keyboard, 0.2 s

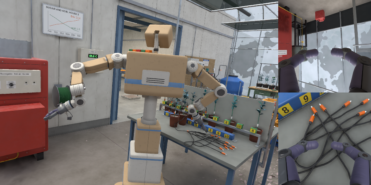R 625 562 1474, 63 77 2, 4 -1 -100, 24, tips 0 -20 130, 0 20 131. L -546 413 1073, -83 51 -22, 25 0 -97, 25, tips 0 21 130, 0 -20 131. Base. Camera 625, 2 18 98, 100 -9 0

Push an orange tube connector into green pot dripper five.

R> d23 r6 w34 i1 e1 l4 L> x1
